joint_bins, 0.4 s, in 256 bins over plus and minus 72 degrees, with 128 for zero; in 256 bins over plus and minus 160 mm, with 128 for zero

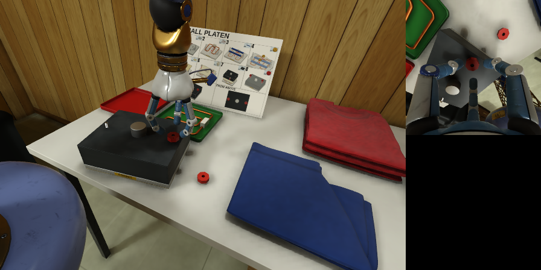R joints 4 28 -4 117 3 35 153, 465 -48 125, 1 0 -100, -96 -29 -1, 43, tips 0 -30 146, 26 15 147, -26 15 147. Torso joints 578. Camera 109 -271 416, 74 30 -60, 42 -90 7

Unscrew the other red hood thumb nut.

127 129 127 128 129 128 131 78 128 128 128 128 128 128 128 128 128 128
